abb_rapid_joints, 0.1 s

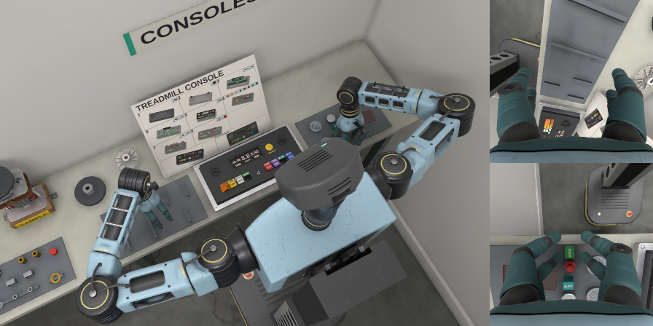R joints 75 80 -99 115 90 -87 -54, 302 -347 64, -38 0 -93, 0 100 0, 27, tips 19 -22 131, 19 21 131, -19 22 131, -19 -22 131. L joints 69 87 -79 125 -97 83 55, 367 343 130, 0 0 -100, 96 28 0, 112, tips 19 66 131, 19 -66 131, -19 -66 131, -19 66 131. Torso joints 677. Base. Camera -118 263 1435, 34 -17 -92, -45 -89 0
T_ROB_R: MoveAbsJ [74.7,79.5,-99.0,115.1,90.0,-87.3,-54.5], vmax, fine, tool0;
T_ROB_R: g_MoveTo 27.0;
T_ROB_R: Set_thumb [18.6,-21.9,131.2];
T_ROB_R: Set_index [18.6,21.3,131.2];
T_ROB_R: Set_middle [-18.6,21.7,131.1];
T_ROB_R: Set_ring [-18.6,-21.6,130.7];
T_ROB_L: MoveAbsJ [68.6,86.7,-78.7,125.0,-96.9,82.5,55.1], vmax, fine, tool0;
T_ROB_L: g_MoveTo 111.7;
T_ROB_L: Set_thumb [18.6,66.1,131.2];
T_ROB_L: Set_index [18.6,-65.6,131.3];
T_ROB_L: Set_middle [-18.6,-65.7,131.3];
T_ROB_L: Set_ring [-18.6,65.9,131.0];
Set_torso [677.1];
Set_base [0.0,0.0,0.0];

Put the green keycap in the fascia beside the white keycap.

T_ROB_R: MoveAbsJ [73.1,78.8,-99.9,113.7,88.9,-85.1,-55.1], vmax, fine, tool0;
T_ROB_R: Set_index [18.6,21.2,131.2];
T_ROB_R: Set_middle [-18.6,22.0,130.8];
T_ROB_R: Set_ring [-18.6,-21.5,130.8];
T_ROB_L: Set_thumb [18.6,65.7,131.5];
T_ROB_L: Set_index [18.6,-66.0,131.7];
T_ROB_L: Set_middle [-18.6,-66.0,131.7];
T_ROB_L: Set_ring [-18.6,65.0,131.5];
